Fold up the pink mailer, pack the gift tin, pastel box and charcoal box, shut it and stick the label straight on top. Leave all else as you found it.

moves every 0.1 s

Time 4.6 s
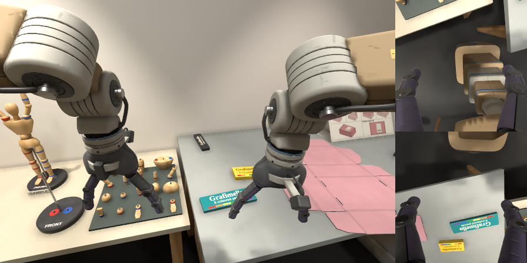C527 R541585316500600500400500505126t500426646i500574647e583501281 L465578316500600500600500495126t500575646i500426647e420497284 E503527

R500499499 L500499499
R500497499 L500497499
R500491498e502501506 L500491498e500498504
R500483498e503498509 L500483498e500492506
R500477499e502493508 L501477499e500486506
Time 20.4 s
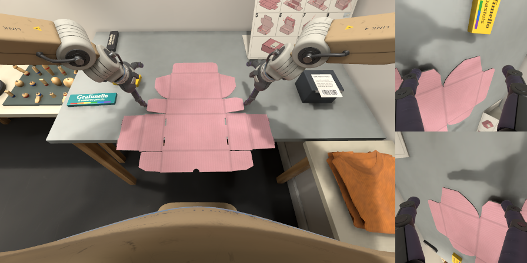C560 R550624373485584553493552415126t500425646i500574646e596535305 L452624371513584553491448585126t500575646i500426647e409533303 E500560

R490487498i500501500 L510487499
R489487499500501502500i500502500 L511487499
R488488499 L512488499500499498500
R488491498 L512490498i500499500
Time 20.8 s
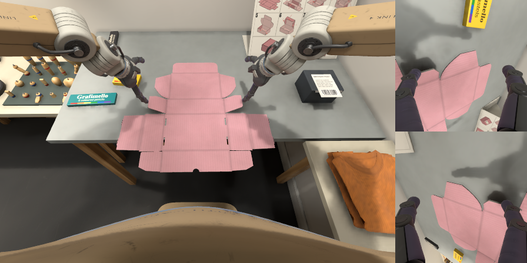C560 R548619373485584552494552415126t500425646i500574647e595532305 L454619372513584553491448585126t500575646i500426646e410530304 E500560

R490494498 L510494498
Li500498500
hold
hold
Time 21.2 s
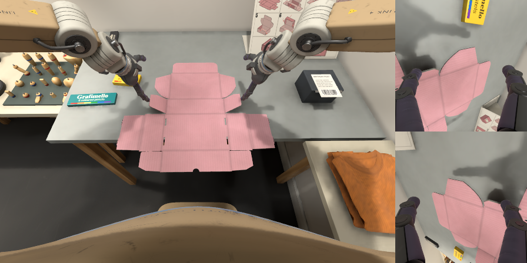C560 R546617373485584552494552415126t500425646i500573647e594531306 L456617372513584552491448585126t500575646i500427647e411529304 E500560

R506507500498501508500 L496505500499499493500i500497499
R517513501496500515500i500503499 L487509500498499488500
R522517501496500519500 L480511500497499486500i500497499
R522516500497500519500i500501499 L479510499497500486500
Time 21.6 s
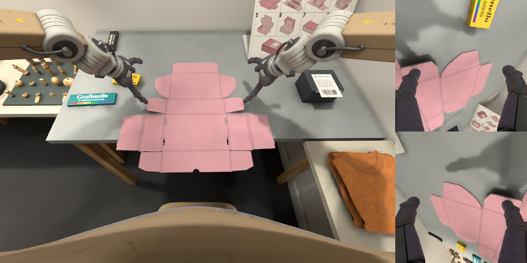C560 R551622374471583547487546412126t500425646i500575646e603536302 L452621372524584549485453587126t500575646i500425646e403533300 E500560

R518520499498500519500i500499500 L482513499498500485500i500501500
R511523499499500519500 L486517499499500484500
R497519499500500515500 L489520499500500483500
R485508498501500509500 L494520499501500484500
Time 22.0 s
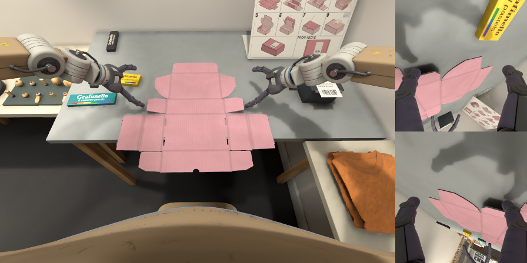C560 R555630374451574545476539411126t500425646i500575646e610548298 L446628372542578547476459588126t500575646i500426646e394543296 E500560

R479491498 L504514499501500489500
R478478498500500502500 L515504499501500494500
R477473499e491484507 L521488499
R474477498i500499500 L522477498
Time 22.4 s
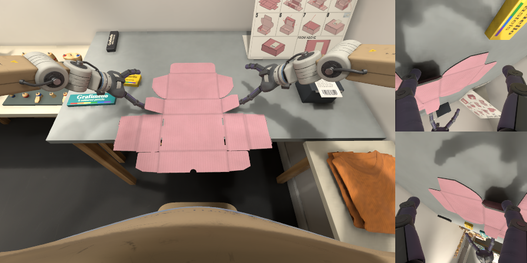C560 R546625374448572546475538411126t500425646i500575646e609546299 L450630372550572548471462588126t500575646i500426646e395548295 E500560

R469483498 L525472499
R466490498 L527477499
R465498498 L532482500
R468507499 L534490499
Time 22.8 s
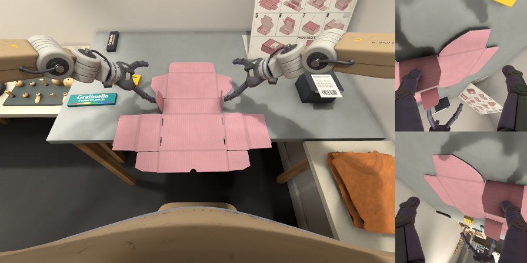C560 R533621374448572546475538411126t500425646i500573646e602544303 L461621372550572548471461588126t500575646i500426646e398543298 E500560

R471516498 L535498499
R476520498 L534507499
R487514498 L529515499
R497503498 L524520499
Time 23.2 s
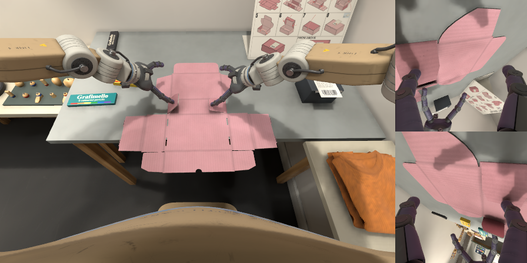C560 R523628373448572545475538411126t500425646i500573646e593549305 L475624372550572548472462588126t500575646i500426646e407546302 E500560

R510487499501501498500i500501501 L514514499
R519476499501500496500 L504503498e509500503
R524470499500500495500 L491487498500500502500e497489501
R525469499500500494500 L481475498500500504500e489480499
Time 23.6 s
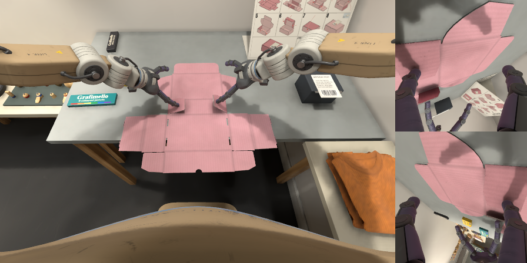C560 R529621373451574546476540411126t500425646i500575647e598543304 L477626372549573548472461588126t500575646i500426646e409547303 E500560

R524470499500500494500i500499500 L475470498500500505500i500500501
R522471499500500494500 L475469499500500505500
R515482499 L476470499500500506500
R506493499i500500499 L478472499500500507500i500501500
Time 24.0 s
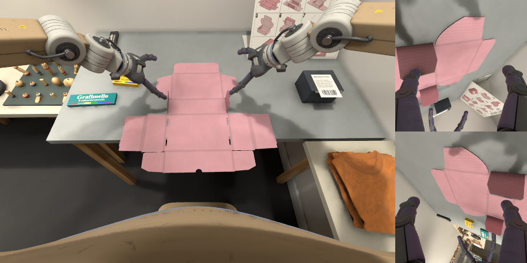C560 R538610374457577547479542412126t500425646i500574647e603534302 L468616372545576548474460588126t500575646i500425647e402536301 E500560

L485482499
R499498499500500499500 L494492499
hold
hold
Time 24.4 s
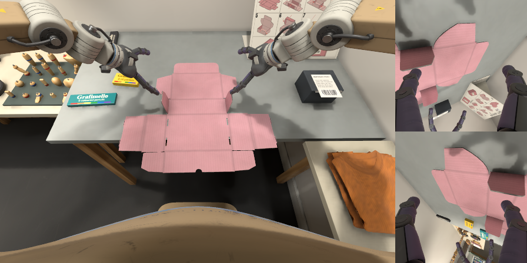C560 R538610374458578546480541411126t500425646i500574646e603534303 L463610372541578548476458588126t500575646i500427647e401532300 E500560

hold
hold
L501499498
L502499498
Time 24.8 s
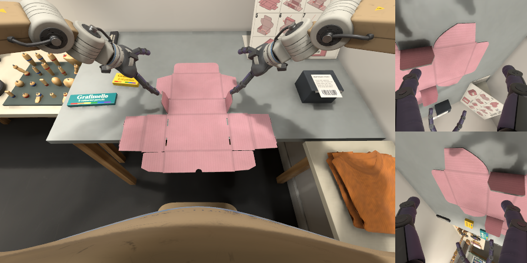C560 R538610374458578546480541411126t500425646i500574646e603534303 L463610372541578548476458588126t500575646i500426647e401532300 E500560

hold
hold
hold
R490502484490495497500 L503500478494502502500t500488501i500511500
R480505469480491493500 L506501457489505504500t500487501
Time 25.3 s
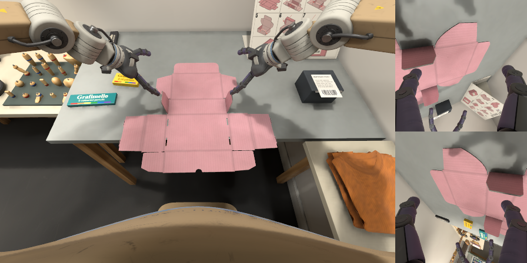C560 R537611372458581541482538409126t500425646i500574646e601533303 L464610369540580545478461589125t500572646i500429647e401532299 E500560

R474506462476489490500 L507502447487506506500t500489500i500510499e501485499
R473509463476490490500 L508503447487507506500t500493499i500510499e505486501
R469515470480492489500 L511504447490509506500t500494499i500511499
R466521478486494489500 L515505448494512506500t500495500i500511500
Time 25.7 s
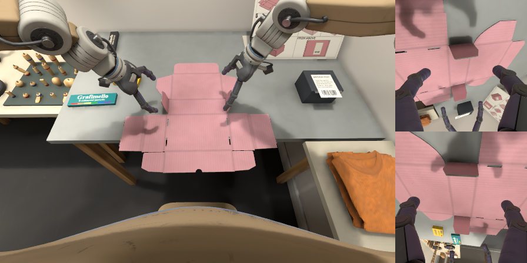C560 R525616357467594507499507400126t500425646i500574646e579531308 L468613347537589528489474596097t500558646i500444647e401527299 E500560

R467527487493497489500 L519507450501518506500t500494500i500512500
R471532494498499490500 L524508451506522506500t500493500i500513500
R480538497501500493500 L527508451510525506500t500492500i500512500
R491540499e466538487 L528508453511525506500t500492500i500512500e521500508
